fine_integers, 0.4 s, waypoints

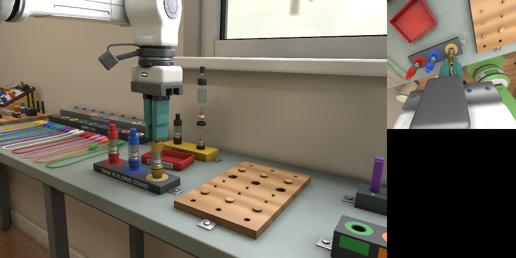R 656 333 109, 0 0 -100, -10 -99 0, 11. Base. Camera 277 -80 246, 74 63 -23, 65 -76 2
65552,33333,10944,-31358,1626,45,1096,0,0,0

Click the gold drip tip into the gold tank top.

65488,33299,9722,-30747,6487,49,686,10,-19,-1
